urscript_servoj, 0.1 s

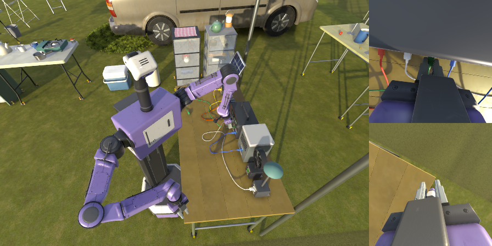R joints 77 55 80 125 -105 -87 108, 454 -171 115, 37 -2 -93, -7 -100 0, 24. L joints 134 35 -43 126 -36 30 18, 264 546 55, 25 28 -93, 74 -67 0, 15. Torso joints 821. Base. Camera 677 -330 1154, -48 45 -75, 72 69 -4
servoj([1.3412, 0.9681, 1.3985, 2.1885, -1.8347, -1.5246, 1.8830]) # right
rq_move(190) # right
servoj([2.3389, 0.6130, -0.7418, 2.2017, -0.6213, 0.5215, 0.3191]) # left
rq_move(215) # left
set_torso([0.821])
set_base([0.000, 0.000, 0.0000])

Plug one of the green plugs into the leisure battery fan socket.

servoj([1.3413, 0.9666, 1.3983, 2.1884, -1.8345, -1.5259, 1.8845]) # right
servoj([2.3343, 0.6128, -0.7414, 2.1979, -0.6165, 0.5253, 0.3183]) # left
rq_move(255) # left
set_base([0.000, 0.000, -0.0001])
